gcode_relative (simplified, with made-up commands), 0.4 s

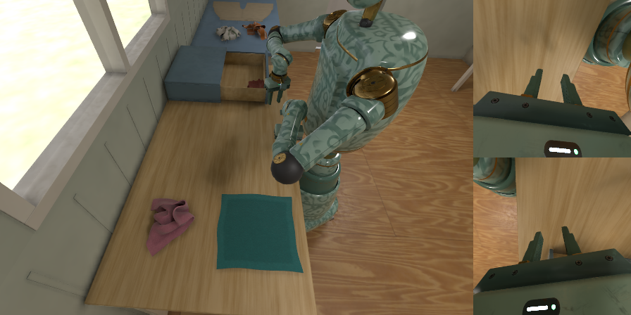R 280 -137 128, 1 0 -100, 91 41 1, 38. L 238 115 68, 1 0 -100, -100 -3 -1, 38. Base. Camera 419 797 813, 3 -63 -77, -100 -6 2

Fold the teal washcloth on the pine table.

T1 G91 G1 X-31.2 Y25.0 Z-50.4 A0.4 B0.2 C-17.8 S38.2
